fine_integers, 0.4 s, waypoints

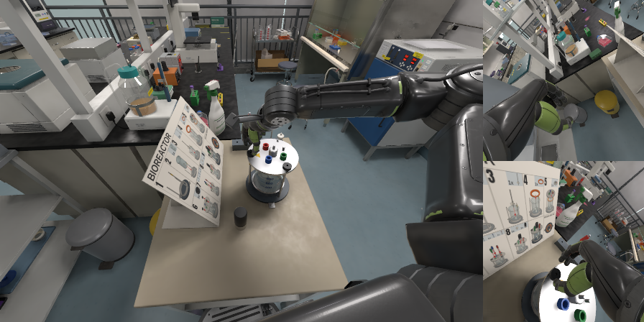R 505 -160 205, 0 0 -100, 100 9 0, 37, tips 15 21 124, 24 73 126, 6 73 125, -10 40 66, -21 39 59. L 424 387 425, 0 1 -100, -100 0 0, 32, tips 15 -23 124, 21 -71 125, 4 -70 125, -12 -71 121, -27 -72 109. Base. Head -15 46. Camera 101 -20 582, 67 -18 -72, -26 -97 0
50486,-16044,20545,-21191,-23191,61,3745,1502,2057,12422,2372,7298,12556,604,7308,12543,-966,3996,6601,-2140,3904,5921,42441,38674,42488,-22129,22180,126,3195,1494,-2333,12409,2069,-7053,12548,405,-7002,12500,-1224,-7069,12111,-2726,-7246,10893,0,0,0,-2602,8034

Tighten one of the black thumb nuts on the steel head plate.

49404,-15811,21126,-21223,-23188,117,3811,1488,2050,12390,2363,7394,12552,627,7383,12551,-981,4025,6569,-2127,3906,5959,42393,38660,42503,-22128,22183,121,3204,1552,-2371,12403,2066,-7057,12546,402,-7006,12496,-1225,-7073,12108,-2733,-7260,10894,-16,-15,-2,-2573,8034
